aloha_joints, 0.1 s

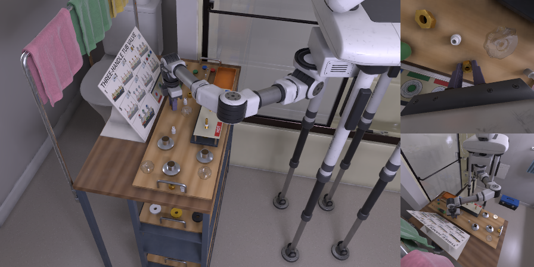R joints -39 97 94 98 83 85 97, 754 -93 27, 0 0 -100, -40 92 0, 21. Torso joints 596. Camera 663 1103 1096, -2 -69 -72, -100 1 2
[-0.677, 1.698, 1.645, 1.718, 1.452, 1.481, 1.701, 0.20, 0.596]

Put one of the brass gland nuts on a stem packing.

[-0.681, 1.716, 1.626, 1.724, 1.433, 1.497, 1.699, 0.14, 0.596]
